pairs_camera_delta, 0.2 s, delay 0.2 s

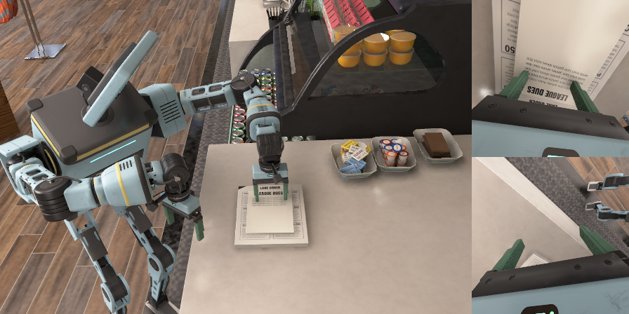R -147 205 1371, 8 82 56, -77 -31 56, 110. L 119 134 1586, 8 83 55, -100 7 4, 84. Camera 1049, -8 -82 -56

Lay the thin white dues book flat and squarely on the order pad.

R: position x=+0 y=+0 z=+0 | L: position x=-10 y=-31 z=-11 grip=+7
